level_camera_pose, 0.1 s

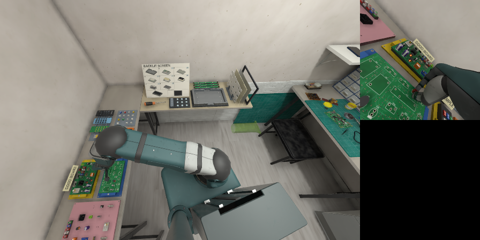R -493 846 163, 0 100 9, -100 0 0, 0, tips 15 36 124, 16 58 125, 6 44 68. Base. Camera 1684, 0 84 54, 100 0 0
R377711291500600509400500500000t500500500i500500500m500500500 B500500500

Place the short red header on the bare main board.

R377712291500600509400500500001t500499500m500500502
